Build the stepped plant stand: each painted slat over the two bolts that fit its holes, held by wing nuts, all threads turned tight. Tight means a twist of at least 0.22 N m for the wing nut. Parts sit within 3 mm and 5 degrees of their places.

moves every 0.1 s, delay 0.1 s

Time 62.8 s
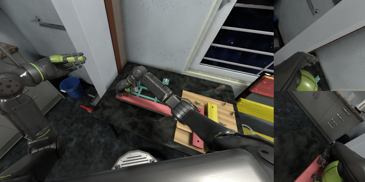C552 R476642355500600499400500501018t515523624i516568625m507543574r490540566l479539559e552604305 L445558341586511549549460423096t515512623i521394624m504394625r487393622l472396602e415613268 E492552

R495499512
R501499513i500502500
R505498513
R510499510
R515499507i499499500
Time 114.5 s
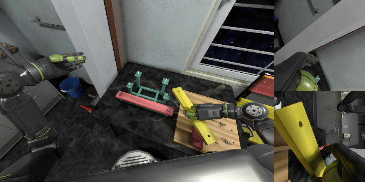C552 R569624318478578559406500466049t515518624i524582626m506583625r490542556l478542551e620591233 L445557342586511549549460423096t515512623i521394624m504394625r487393622l472396602e414613269 E492552

R464490524501483500500
R467491522501484500500
R469492522501485500500
R470494523500486501500e490503551
R470494523500486501500
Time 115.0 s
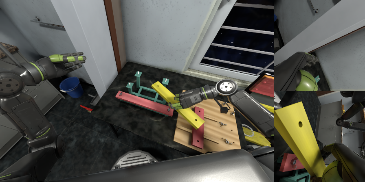C552 R550620330461578549421500438049t515518624i524582626m506583625r490542556l478542551e621588263 L445557342586511549549460423096t515512623i521394624m504394625r487393622l472396602e414613269 E492552

R467495528501484501500
R462495534501481500500
R460497538500480500500
R461499540501481500500
R465505540501483500500
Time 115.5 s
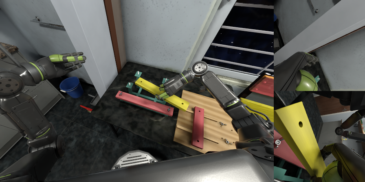C552 R531619347446578533446499416049t515518624i524582626m506583625r490542556l478542551e598596293 L445557342586511549549460423096t515512623i521394624m504394625r487393622l472396602e414613269 E492552

R470509539501485500500
R480512529501490499500
R490513518501495499500
R498509508501498500500
hold
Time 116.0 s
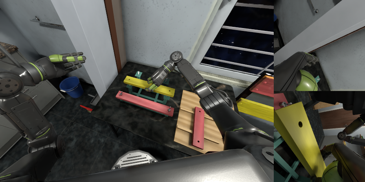C552 R519626362441578522465500406049t516518624i524582626m506583625r490542556l478542551e580592308 L445557341586511549549460423096t515512623i521394624m504394625r487393622l472396602e415613268 E492552

R501499499
hold
hold
hold
R501499499
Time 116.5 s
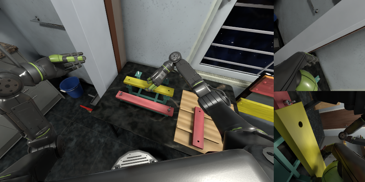C552 R519626363441577522465500406049t515518624i524582626m506583625r490542556l478542551e580592308 L445557341586511549549460423096t515512623i521394624m504394625r487393622l472396602e415613268 E492552

hold
hold
hold
R500499499
R501501499499501500500t502541485r499501500
R501502499
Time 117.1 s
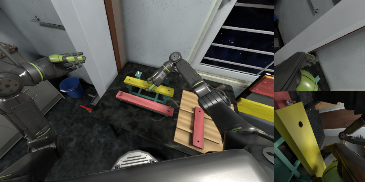C552 R520627363441578522464500407049t515518624i524582626m506583625r490543556l478542551e580592308 L445557341586511549549460423096t515512623i521394624m504394625r487393622l472396602e415613268 E492552

R501501499499501500500
R500501499
R500501498
R500502498
R501502499
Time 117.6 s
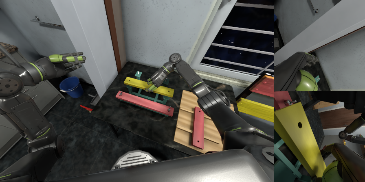C552 R520628362441578522464499407049t514518624i524582625m506583625r490543556l478542551e580593308 L445557341586511549549460423096t515512623i521394624m504394625r487393622l472396602e415613268 E492552

R500503499
R500504499
R500505499
R500504499t505541485
R500504499
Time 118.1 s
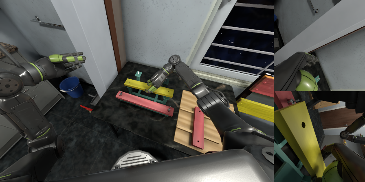C552 R520631363441578522463499407049t514518624i524582625m506583625r490543556l478542551e579593307 L445557341586511549549460423096t515512623i521394624m504394625r487393622l472396602e415613268 E492552

R500504499
R500504499
R501504498
R501504498
R500504499
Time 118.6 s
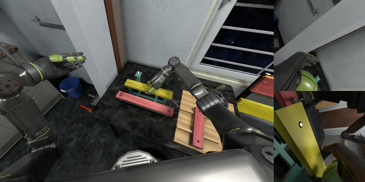C552 R520634363441578522463499407049t515518624i524582625m506583625r490543556l478542551e579594307 L445557341586511549549460423096t515512623i521394624m504394625r487393622l472396602e415613268 E492552

R500504499
R500504499
R500504499
hold
R500498499
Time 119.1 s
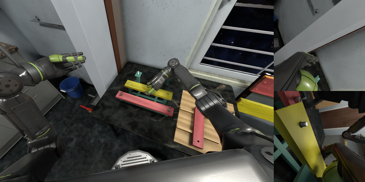C552 R520636363441577522464499407049t515518624i523582625m506582625r490543556l478542551e578594307 L445557341586511549549460423096t515512623i521394624m504394625r487393622l472396602e415613269 E492552

hold
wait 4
R500499498t503535489i499479497m499483497
Rt501516497i500491499m500493499
Rt500499500i500501500m500501500
Rt500497500i500503500m500503500
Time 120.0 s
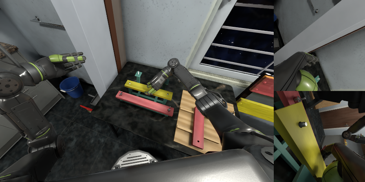C552 R520636363441578522463499407051t515517624i524582625m506583625r490543556l478542551e578595307 L445557341586511549549460423096t515512623i521394624m504394625r487393622l472396602e415613269 E492552

Rt500496500i500505500m500505500
Rt500483499i500514500m500514500r500498503l501499503
Rt500485499i500510500m500510500r500497504l500499503
Rt500491500i500503500m500503500r500498507l501498506
Rt500499500i500496500m500496500l500499503
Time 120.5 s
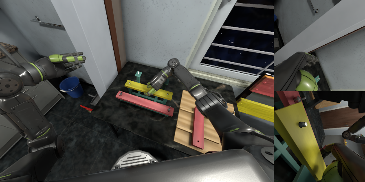C552 R520636363441578522464499407079t515501624i524595626m506595625r490541559l478541553e578595307 L445557341586511549549460423096t515512623i521394624m504394625r487393622l472396602e415613269 E492552

Rt500502501r500500504l500500503
Rt500502500l500500502
Rr500500502
Rr500500502
R500497499l501500501
R500494499
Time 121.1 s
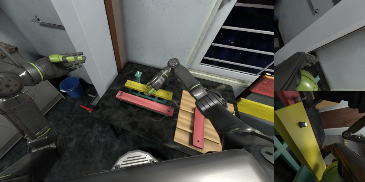C552 R520636363441578522464499407073t515503624i524591626m506591625r490540566l478540558e578595307 L445557341586511549549460423096t515512623i521394624m504394625r487393622l472396602e415613269 E492552

R500489499
R500484499l500499501
R501480499
R500477499
R500479499
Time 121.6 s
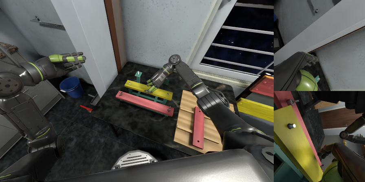C552 R520629363441578522464499407073t515503624i524591626m506591625r490540566l478539559e579593307 L445557341586511549549460423096t515512623i521394624m504394625r487393622l472396602e415613269 E492552

R500483499
R500490498
R500495499
hold
R500499499
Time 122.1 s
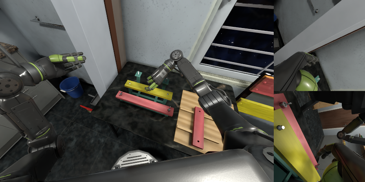C552 R520623363441578522464499407073t515503624i524591626m506591625r490540566l478539559e580591308 L445557341586511549549460423096t515512623i521394624m504394625r487393622l472396602e415613268 E492552

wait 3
Rt500497500i498504500m499489498
Rt500492500i495509500m499472487
Rt500488500i493512499m499457465
Rt500488499i493510498m500467458
Rm501482464
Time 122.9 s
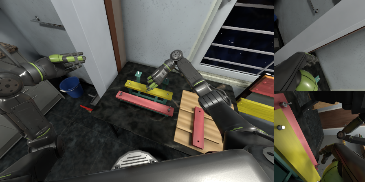C552 R520623363441578522464499407070t515493624i518602625m505553602r490540566l478539559e580591308 L445557341586511549549460423096t515512623i521394624m504394625r487393622l472396602e415613269 E492552

hold
hold
Rm500499498
R502496499500502500500t500513501i500491501m500500499
R507487500499506499500t500516501i500489501
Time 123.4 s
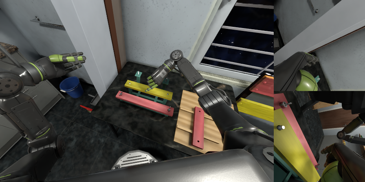C552 R520623363441578522463499407071t515488623i515605624m506543575r490540566l478539559e581591308 L445557341586511549549460423096t515512623i521394624m504394625r487393622l472396602e415613268 E492552

R515482500499513498500t500515501i500487501
R523484497498523497500t500512500i500487500
R529489493498530497500t500513500i500487500
R532493490497533497500t500513500i500488500
R531497488496533497500t500511500i500488500
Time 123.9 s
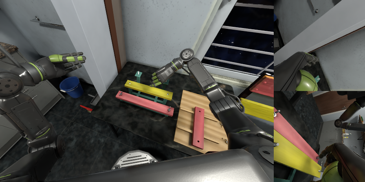C552 R531617362457581539431499427037t515512624i515583625m506544575r490540566l478539559e597594296 L445557341586511549549460423096t515512623i521394624m504394625r487393622l472396602e415613268 E492552

R530500486496533497500t500509500i500488500e538498462
R528501486496533498500t500499500i500498500
R528502485495534499500t501512497i502486497m500500498r500500498l501500499
R528503484494534499500t500503500i500497500m500500499r501500500l501500500
R528504483494533499500t500503500m500500501
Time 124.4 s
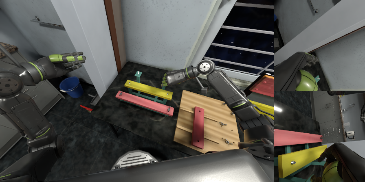C552 R549618356490587549402499482017t515524624i516568624m506544573r490540565l479539559e615590276 L445557341586511549549460423096t515512623i521394624m504394625r487393622l472396602e414613269 E492552

R528505483495533500500t500507499i500494499m500499500r501500500
R528505483495534501500t500500501i500501500m500500501r500500501
R527505483495533502500r499500500e513489471
R527506482495533503500t500496501i499505501e508496471
R528507482495534503500e503504472
